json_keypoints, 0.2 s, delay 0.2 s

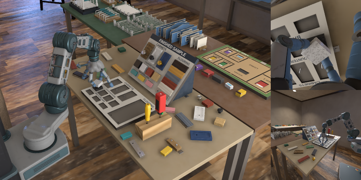R 594 234 71, 1 -3 -100, 96 28 0, 46, tips 0 -32 157, 108 0 150, 0 33 157, -108 0 150. Base. Camera -344 -1077 1137, 57 59 -58, 71 -70 -1
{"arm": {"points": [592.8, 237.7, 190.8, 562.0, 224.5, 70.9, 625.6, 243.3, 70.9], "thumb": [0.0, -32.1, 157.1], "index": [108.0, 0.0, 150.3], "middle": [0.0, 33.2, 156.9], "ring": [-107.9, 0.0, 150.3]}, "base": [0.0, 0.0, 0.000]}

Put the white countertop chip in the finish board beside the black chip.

{"arm": {"points": [588.1, 205.9, 190.9, 562.0, 202.1, 70.9, 613.9, 201.9, 70.9], "thumb": [0.0, -29.3, 156.2], "index": [107.9, 0.0, 150.4], "middle": [0.0, 27.2, 155.0], "ring": [-107.8, 0.0, 150.4]}}
